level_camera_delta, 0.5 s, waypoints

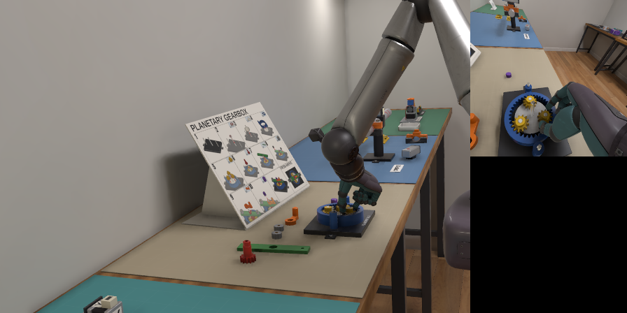R 241 415 1352, -22 90 38, 84 -2 54, 14, tips 15 27 124, 15 67 125, 6 44 72, -10 42 64, -22 40 58. Camera 467, -2 20 98, 100 8 0

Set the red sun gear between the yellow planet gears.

R437439456490491503499t500500500i500499500m500499502r500499501l501498501
